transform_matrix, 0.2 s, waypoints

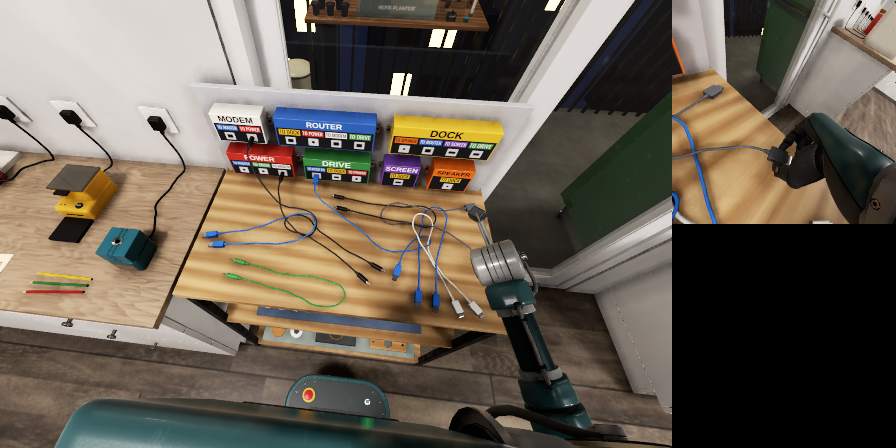R 443 -335 32, 23 9 -97, 32 -95 -1, 8, tips 15 31 124, 16 63 125, 7 45 63, -10 43 56, -22 41 52. Base. Head 6 57. Camera 121 3 665, 54 6 -84, 10 -100 0
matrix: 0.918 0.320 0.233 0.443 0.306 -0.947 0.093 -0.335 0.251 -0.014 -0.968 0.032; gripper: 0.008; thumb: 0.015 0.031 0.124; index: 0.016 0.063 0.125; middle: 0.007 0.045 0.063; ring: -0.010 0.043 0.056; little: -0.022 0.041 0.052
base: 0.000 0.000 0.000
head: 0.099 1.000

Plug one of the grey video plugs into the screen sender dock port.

matrix: 0.919 0.319 0.233 0.443 0.306 -0.948 0.093 -0.335 0.250 -0.014 -0.968 0.028; gripper: 0.000; thumb: 0.016 0.038 0.122; index: 0.016 0.056 0.123; middle: 0.007 0.045 0.064; little: -0.021 0.041 0.052
